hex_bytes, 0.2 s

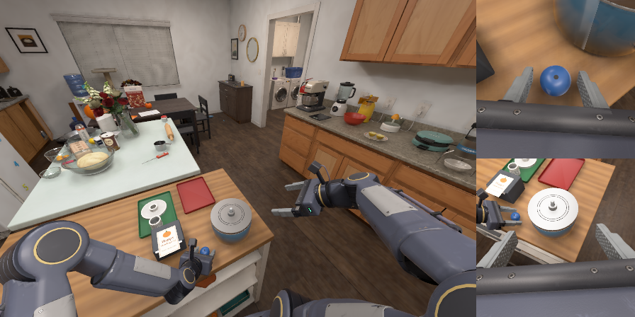R 148 412 376, -65 61 45, 54 -4 84, 110. L -139 708 356, 13 66 74, 98 0 -17, 62. Base. Camera 729, 0 56 83, 100 0 0

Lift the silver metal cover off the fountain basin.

8008008008008008000008158027E8800800800709800800800
